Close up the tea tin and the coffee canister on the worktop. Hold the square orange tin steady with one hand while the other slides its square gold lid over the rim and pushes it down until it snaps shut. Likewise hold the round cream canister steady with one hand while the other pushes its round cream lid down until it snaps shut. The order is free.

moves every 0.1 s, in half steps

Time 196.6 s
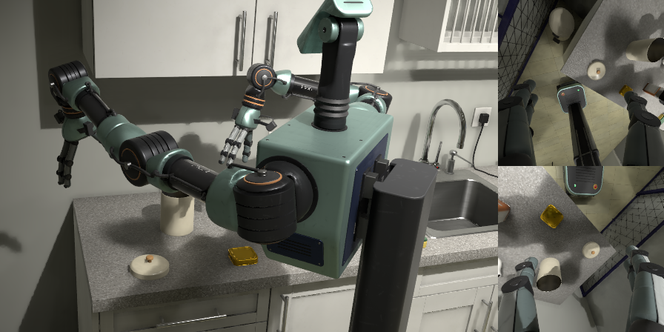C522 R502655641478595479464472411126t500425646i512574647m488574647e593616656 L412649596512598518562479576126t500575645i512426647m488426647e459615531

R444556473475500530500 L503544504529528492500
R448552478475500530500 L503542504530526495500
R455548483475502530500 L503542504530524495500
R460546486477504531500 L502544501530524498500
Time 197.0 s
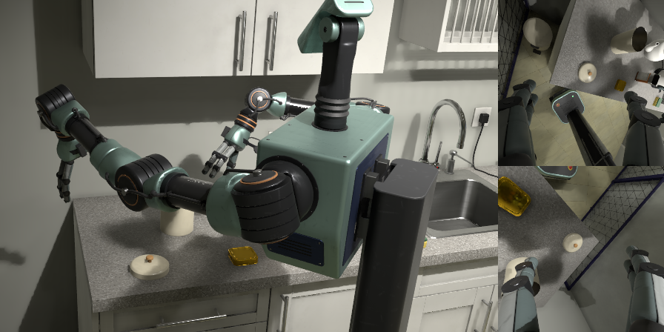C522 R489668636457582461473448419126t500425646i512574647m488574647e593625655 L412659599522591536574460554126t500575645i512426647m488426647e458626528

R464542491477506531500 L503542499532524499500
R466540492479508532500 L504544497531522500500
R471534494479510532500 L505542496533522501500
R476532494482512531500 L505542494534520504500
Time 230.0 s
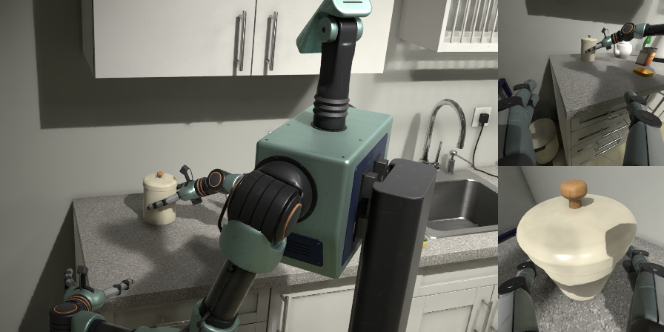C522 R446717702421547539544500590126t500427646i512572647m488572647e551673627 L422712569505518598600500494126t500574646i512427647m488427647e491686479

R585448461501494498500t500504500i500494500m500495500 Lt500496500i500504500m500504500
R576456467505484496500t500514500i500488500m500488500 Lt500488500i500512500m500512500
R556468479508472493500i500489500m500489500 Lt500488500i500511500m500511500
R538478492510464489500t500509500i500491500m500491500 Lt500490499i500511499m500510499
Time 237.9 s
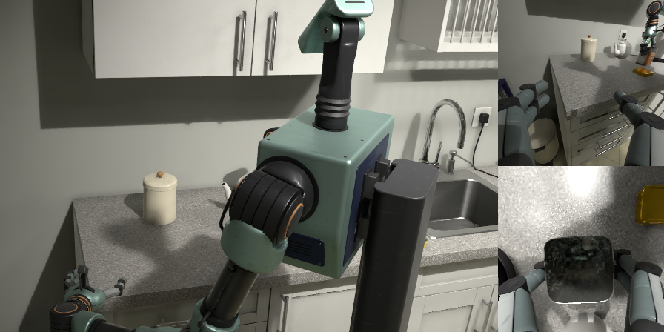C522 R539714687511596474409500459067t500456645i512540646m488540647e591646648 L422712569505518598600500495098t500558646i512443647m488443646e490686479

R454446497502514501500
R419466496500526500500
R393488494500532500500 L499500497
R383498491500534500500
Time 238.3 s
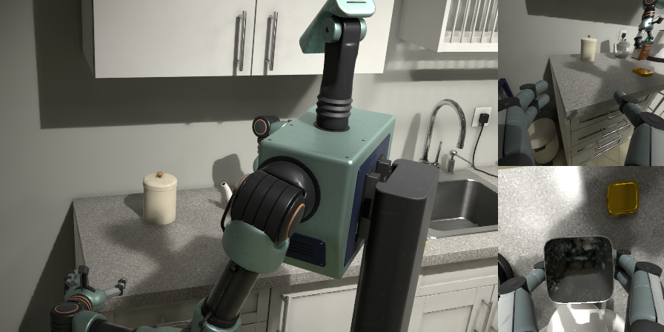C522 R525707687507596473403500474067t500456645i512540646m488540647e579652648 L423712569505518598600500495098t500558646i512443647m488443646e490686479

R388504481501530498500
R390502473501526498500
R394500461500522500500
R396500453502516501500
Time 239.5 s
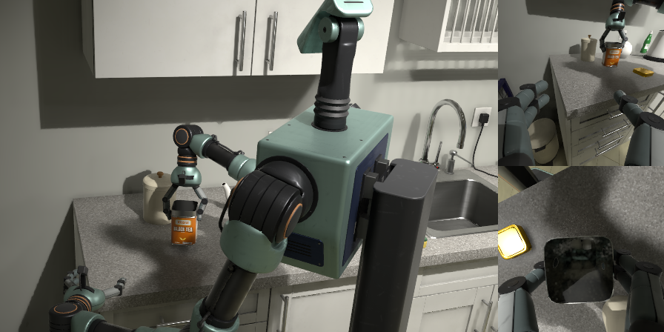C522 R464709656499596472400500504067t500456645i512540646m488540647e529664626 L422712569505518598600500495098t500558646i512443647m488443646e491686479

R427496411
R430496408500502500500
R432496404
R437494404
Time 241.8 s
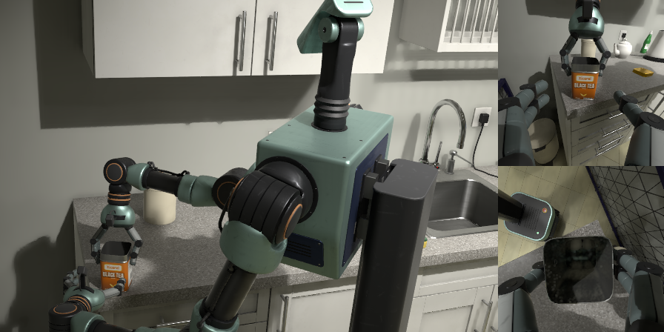C522 R426716603498596472400500505072t500453645i512542646m488542646e503657594 L422712569505518598600500495098t500558646i512443647m488443646e491686479

Rt500497500i500504500m500504500
Rt500495500i500507500m500507500
Rt500498500i500505500m500505500
hold
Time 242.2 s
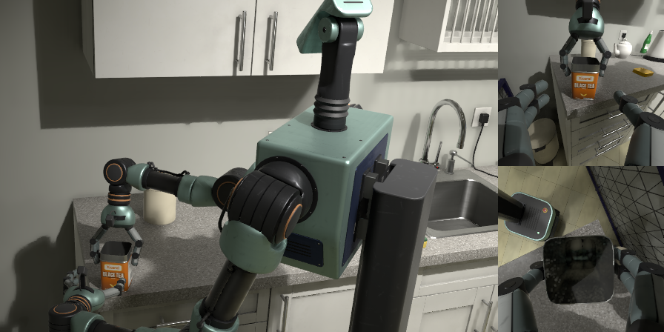C522 R426716603498596472400500506082t500449645i512548646m488548647e503657594 L422712569505518598600500495098t500558646i512443647m488443646e491686479

hold
R502492501t500498500i500504500m500504500
R503470508t500492500i500509500m500509500
R504444518t500498500i500503500m500503500 L503500504
R512424533500498504500t500494500i500506500m500506500 L507508522
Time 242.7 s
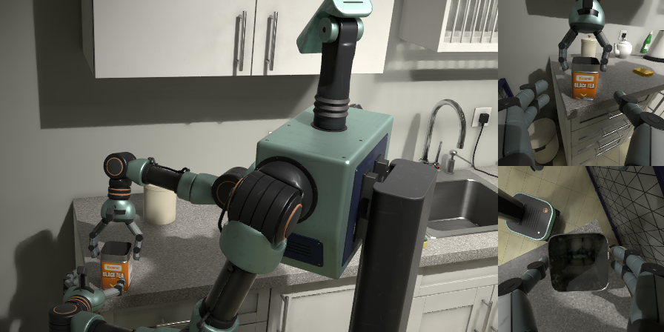C522 R426711604498596472400500506092t500445645i512554647m488554647e503657595 L422712569505518598600500494098t500558646i512443647m488443646e491686479

R524422549500496509500 L511518544
R545442570501494516500 L515528566
R562474581500492522500 L516532578
R580500581501490521500 L516528582
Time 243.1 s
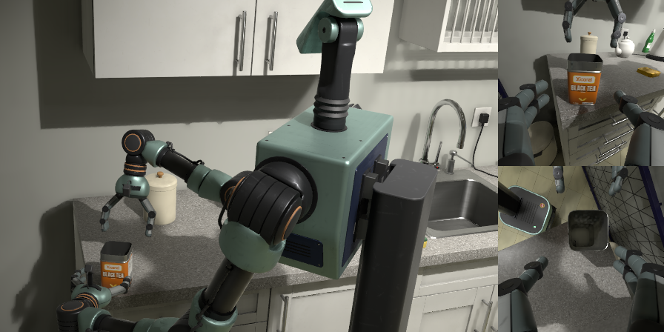C522 R433700617489596473401489502099t500441645i512558647m488558647e510663601 L424718580506517598600500494098t500558646i512443647m488443646e489684489

R591516567502490514500 L514522577
R599526549503490508500 L509518570
R602534537504490502500 L506514562500498500500t500496500i500504500m500504500
R599534531504490500500 L505510552t500493501i500505501m500505501
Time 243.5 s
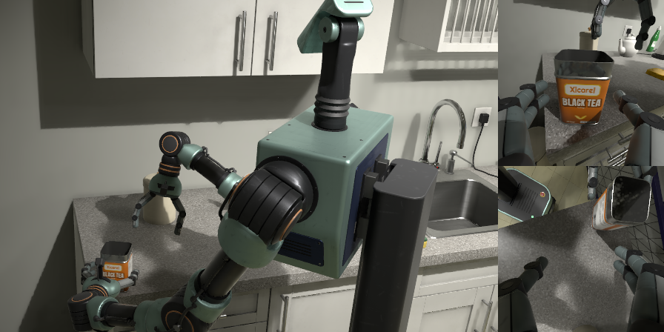C522 R449703628483595473402482495099t500441645i512558647m488558647e529675609 L426722594506517598600500494098t500558646i512443647m488444646e485679499

R599534531504490497500 L504506540t500497500i500503500m500503500
R601532532504490497500 L502502523t500491500i500510500m500510500
R602532533503488495500 Li500511500m500511500
R603530531502488492500 Lt500492500i500512500m500512500
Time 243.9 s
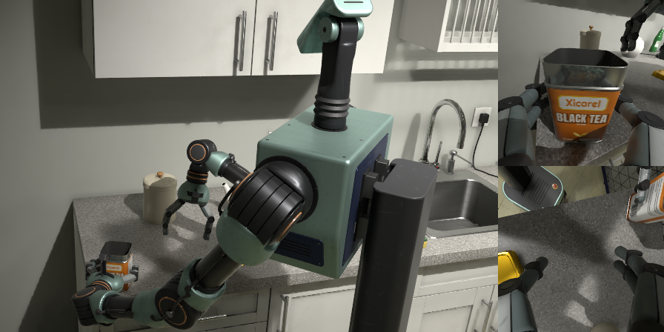C522 R472712635487596475402483487099t500441645i512558647m488558647e548679616 L426723602505517598600500495077t500548646i512454647m488454647e482676504

R606526530503486490500 Lt500494500i500511500m500511500
R603522526501486489500 Lt500499500i500505500m500505500
R603522526502484488500 L502498496t500497500i500505500m500505500
R603520528501484485500 Lt500481498i500514498m500514498
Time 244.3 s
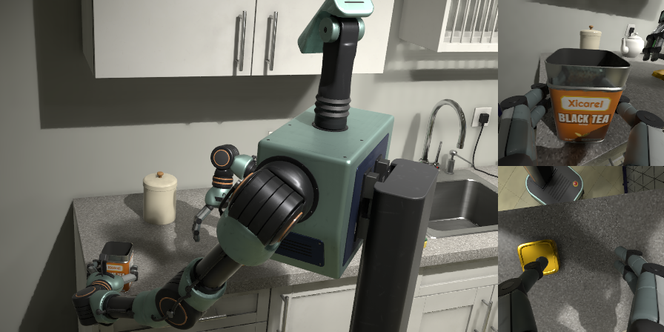C522 R494717642497597476403491477100t500441645i512558647m488558647e567677624 L426723602505517598600500495071t500547646i512460647m488460647e482676504

R597518525501484485500 Lt500468493i500523495m500523495
R578514520502488488500 Lt500467493i500524495m500524495
R554510512502492492500 Lt500464491i500529493m500529493
R529502504500494496500
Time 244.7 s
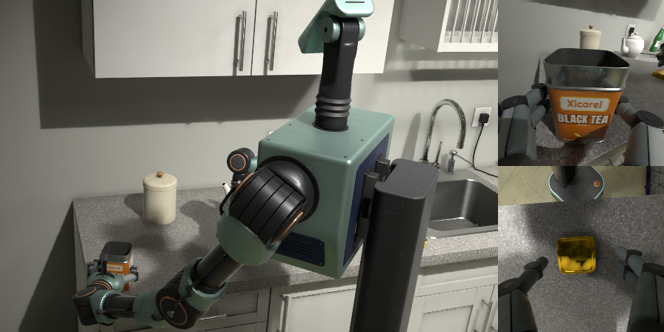C522 R510721647507597477405499468100t500441645i512558647m488558647e579672629 L427723602505517598600500495067t500545645i512461647m488461647e482676504

hold
R501498498
hold
hold
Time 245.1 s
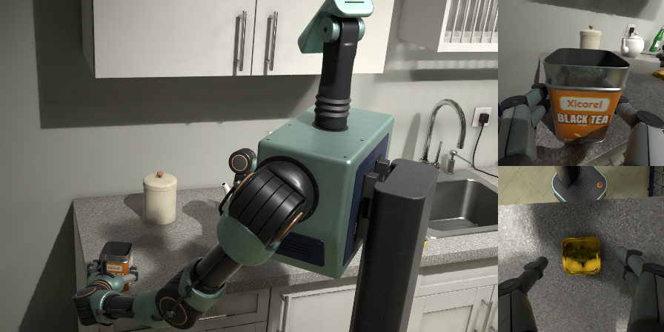C522 R511721647508597477406500467100t500441645i512558647m488558647e580672630 L426723602505517598600500495067t500545645i512461647m488461647e482676504

hold
R501512498
R501528498
R501540498
R501538498t500504500i500496500m500496500
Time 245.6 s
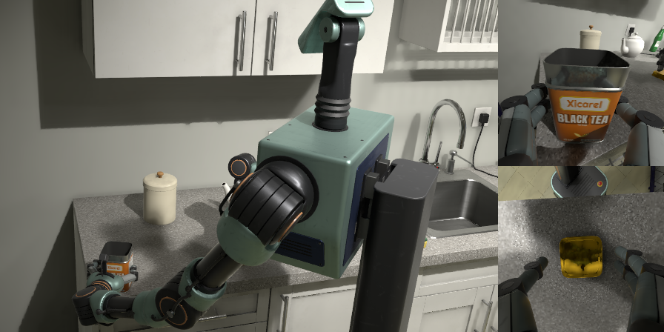C522 R511726647508597477406500467100t500441645i512558647m488558647e579673628 L426723602505517598600500495067t500545645i512461647m488461647e482676504

R499536497t500508500i500497500m500497500
R499528497t500503500i500497500
R501516498t500505501i500497501m500497501
R501504498t500510501i500492501m500492501
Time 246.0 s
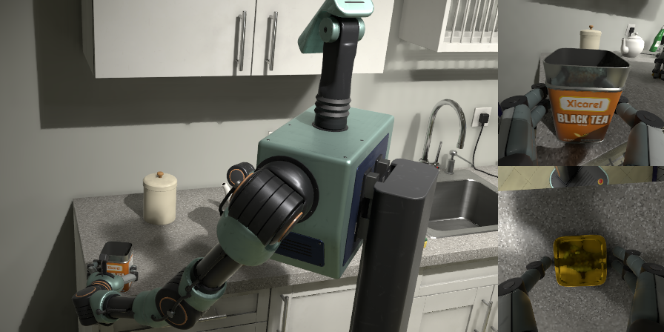C522 R511732647508597477406500467091t500447646i512554647m488555647e578675625 L426723602505517598600500495067t500545645i512461647m488461647e482676504

Rt500499500i500498500m500498500
Rt500504500i500494500m500492500
R504500497t500515499i500486499m500483500
Rt500531495i500475497m500472498
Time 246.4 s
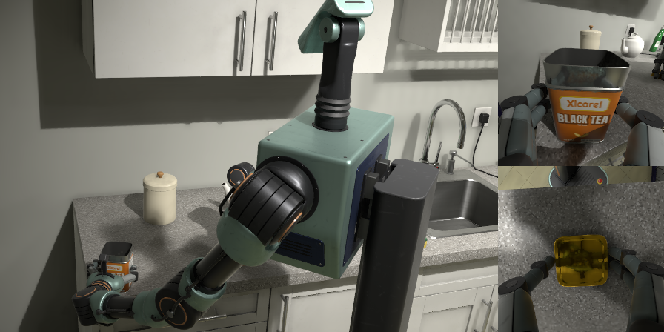C522 R511732647507597477406499466079t500453646i512548647m488550647e578675625 L426723602505517598600500495067t500545645i512461647m488461647e482676504

Rt500532494i500473497m500473498
Rt500533492i500470495m500472496
Rt500534492i500469495m500472496
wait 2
R501472498501502498500
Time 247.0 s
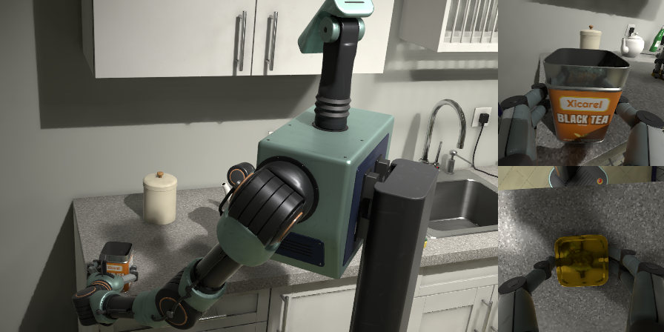C522 R511732647507597477406499467075t500455646i512547647m488547646e578675625 L426723602505517598600500495067t500545645i512461647m488461647e482676504

R492446498500504500500
R462432500499510506500
R431438498498514512500
R411446497496518516500
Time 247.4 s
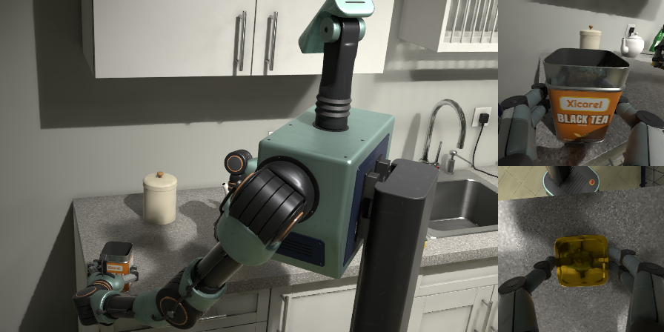C522 R503721647502597476404495472075t500455646i512547647m488547646e574674628 L427723602505517598600500495067t500545645i512461647m488461647e482676504

R405452496496520516500
R403452497496520516500
R403452495497520514500
R404452493498518512500
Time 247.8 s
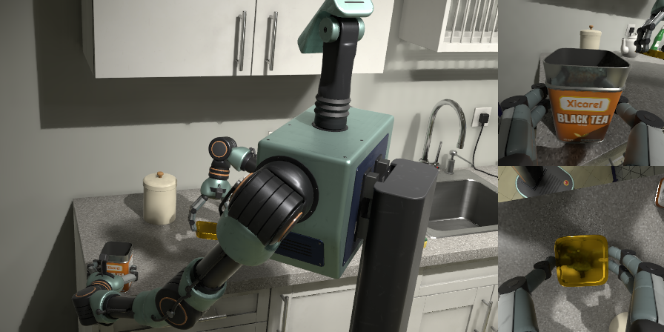C522 R483711647488596474402484486075t500455646i512547647m488547646e559675627 L426723602505517598600500495067t500545645i512461647m488461647e482676504

R405450492497516510500
R404448491497512505500
R403446488496512503500
R403448479498510499500
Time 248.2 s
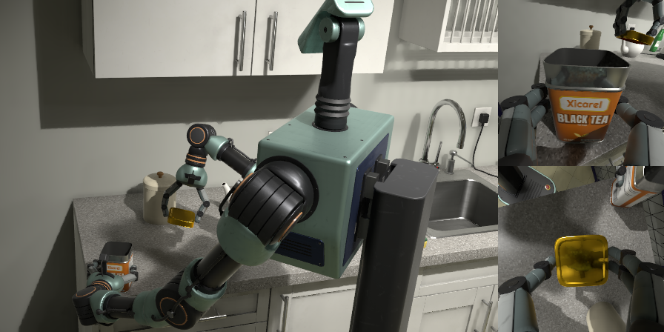C522 R463701646481594473402480496075t500455646i512547647m488547646e540672624 L426723602505517598600500495067t500545645i512461647m488461647e482676504

R407456470497510496500
R408466455499508493500
R413480442501506489500
R421494426502504488500
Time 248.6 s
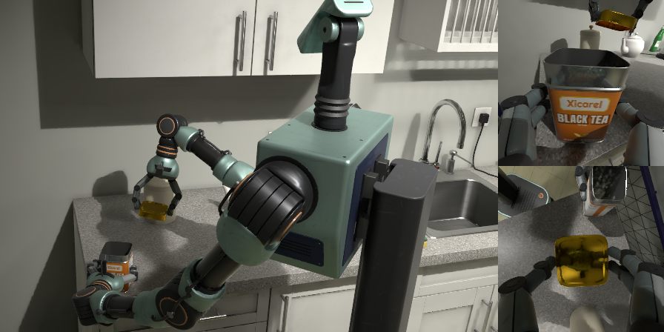C522 R444695638485595473401485502075t500455646i512547647m488547646e519664616 L426723602505517598600500495067t500545645i512461647m488461647e482676504

R429506414503504486500
R441514413504504484500
R446514418506502485500
R456512432504502488500
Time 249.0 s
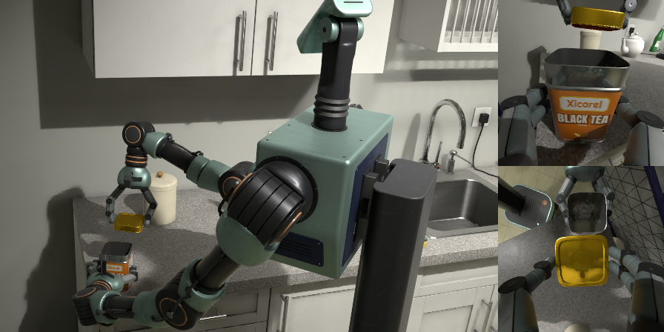C522 R431697621495597475400496504075t500455646i512547647m488547646e505657604 L426723602505517598600500495067t500545645i512461647m488461647e482676504

R471508451502502492500
R487504473
R498500490501500498500
hold
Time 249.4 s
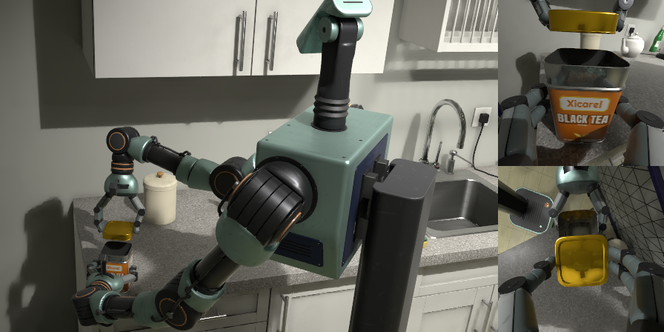C522 R426699614499597476400500505075t500455646i512547647m488547646e501653600 L426723602505517598600500495067t500545645i512461647m488461647e482676504

hold
hold
hold
R503498499
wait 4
R502498501
hold
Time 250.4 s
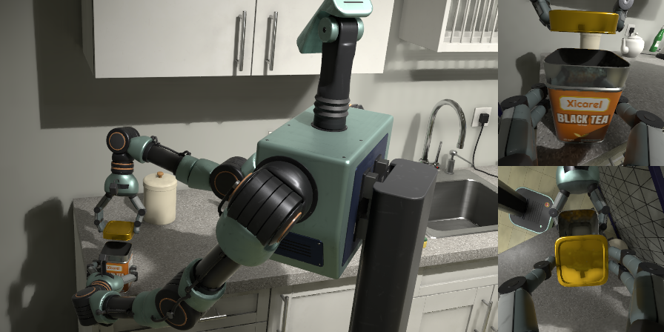C522 R426699614499597476400500505075t500455646i512547647m488547646e501652600 L426723602505517598600500495067t500545645i512461647m488461647e482676504

hold
hold
R502498488498500499500
R499500475496500495500
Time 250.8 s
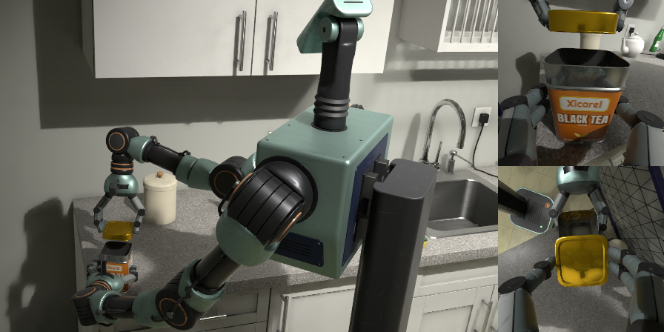C522 R426699613500597475400501505075t500455646i512547647m488547646e501652600 L426723602505517598600500495067t500545645i512461647m488461647e482676504

R499500463492500494500
R498502461490500493500
R498504465492500494500
R499506472494500495500
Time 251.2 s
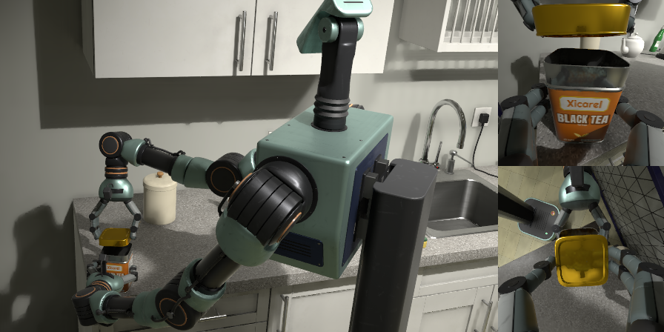C522 R425700606505595469400506505075t500455646i512547647m488547646e499649599 L426723602505517598600500495067t500545645i512461647m488461647e482676504

R501508480
R503508490498500499500
R503510495
R504510497
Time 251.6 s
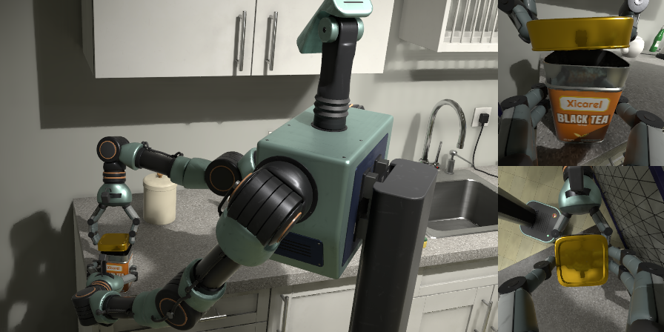C522 R425702604506595468400508505075t500455646i512547647m488547646e498648598 L426723602505517598600500495067t500545645i512461647m488461647e482676504

R504506493
R505502487
R509498487
R515498492
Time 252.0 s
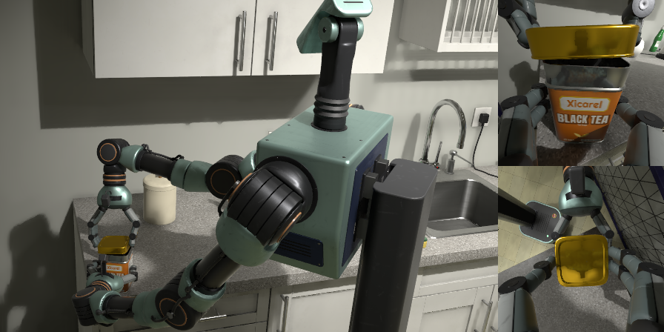C522 R426703603505595468400507505075t500455646i512547647m488547646e499650597 L426723601505517598600500495067t500545645i512461647m488461647e482676504

R513500496502500501500
R509502496504500505500
R506504496508500506500
R506504496508500506500
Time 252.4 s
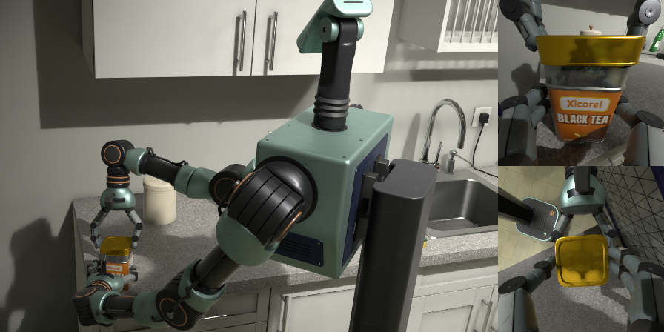C522 R427704602502596472400504505075t500455646i512547647m488547646e501655594 L426723601505517598600500495067t500545645i512461647m488461647e482676504

R503506499506498505500
R502508501506498505500
R499506502506500505500
R502504501504500505500
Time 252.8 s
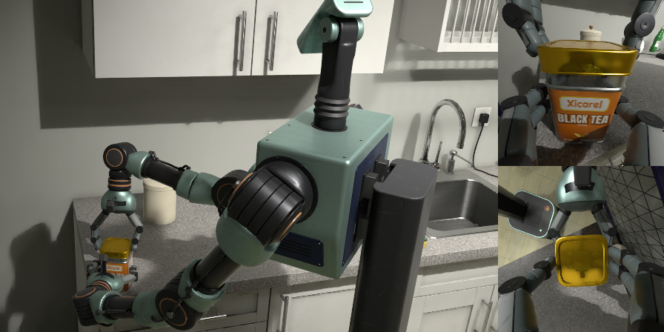C522 R427706603499597476400500505075t500455646i512547647m488547646e503658592 L426723601505517598600500495067t500545645i512461647m488461647e482676504

R502502501
R503500499502500501500
hold
hold
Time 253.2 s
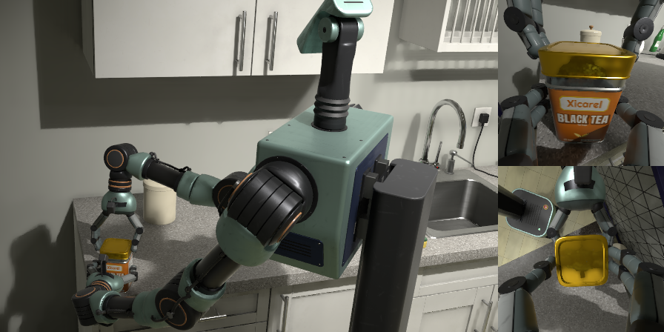C522 R427706603498597477400499505075t500455646i512547647m488547646e503659592 L426723602505517598600500495067t500545645i512461647m488461647e482676504

R503502499
R503508499
R503514499
R502514501
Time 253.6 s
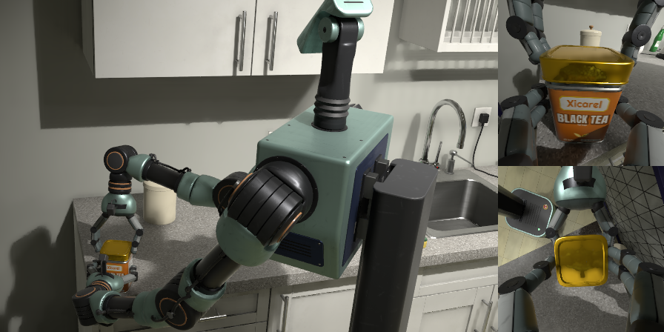C522 R427707603498597477400499505075t500455646i512547647m488547646e504659592 L426723602505517598600500495067t500544645i512461647m488461647e482676504

R502516501
R502520501
R504520500i500471496m500474497
R504518502i500472496m500473496
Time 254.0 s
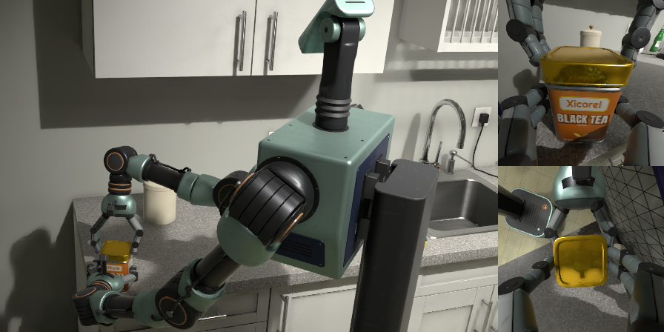C522 R427708603498597477400499504075t500454645i512546646m488546646e503658592 L426723601505517598600500495067t500544645i512460647m488460647e482676504

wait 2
R504512502
R504506502t500527496i500479498m500480498 Lt500473496i500523496m500523496
Rt500509500i500493500m500493500 Lt500491499i500508499m500508499
R504506500t500499500i500501500m500501500 Lt500501500i500499500m500499500
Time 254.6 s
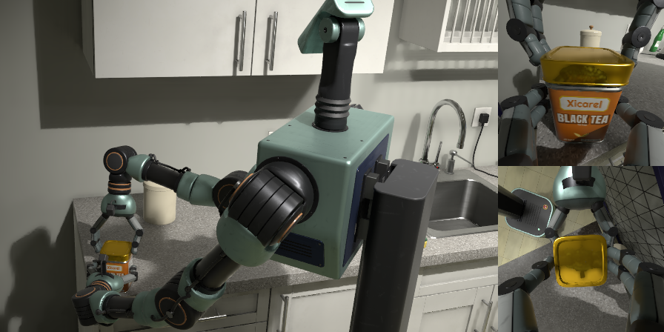C522 R426708603498597477400499504076t500453645i512546646m488546646e503658592 L426723601505517598600500495068t500545645i512460647m488460647e482676504

Rt500498500i500502500m500502500 Lt500502500i500498500m500498500
Rt500498500i500503500m500503500 Lt500502500i500497500m500497500
Rt500497500i500504500m500504500 Lt500503500i500496500m500496500
Rt500495500i500505500m500505500 Lt500505500i500493500m500493500
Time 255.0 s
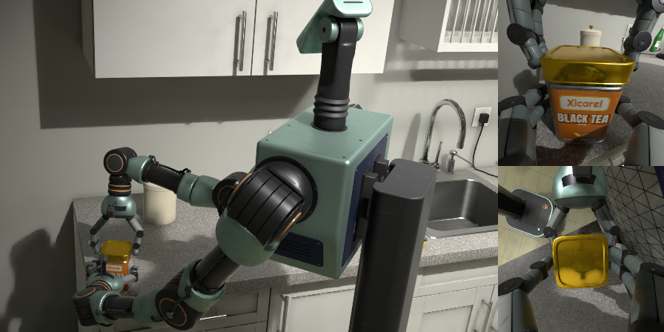C522 R427709603498597477400499505083t500450645i512549646m488549646e504659592 L426724602505517598600500495074t500548645i512457647m488457647e482676504

Rt500497500i500503500m500503500 Lt500503500
Lt500501500
Lt500499500i500499500m500499500
hold
Lt500499500
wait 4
L504496500
